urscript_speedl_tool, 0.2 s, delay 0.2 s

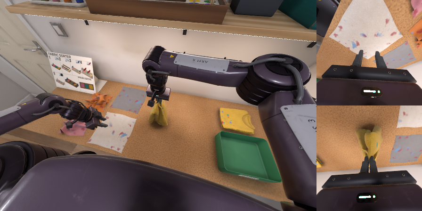R 8 471 371, 5 98 20, -97 0 25, 4. L -326 580 293, 23 95 21, -44 -9 89, 36. Base. Camera 711, 0 81 59, 100 0 0

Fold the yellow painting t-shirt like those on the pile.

speedl(in_tool([0.002, -0.019, 0.021, 0.00, 0.00, 0.00]), a=5) # right
rq_move(250) # right
speedl(in_tool([0.000, 0.000, 0.000, 0.00, 0.00, 0.00]), a=5) # left
rq_move(171) # left
set_base([0.000, 0.000, 0.00])
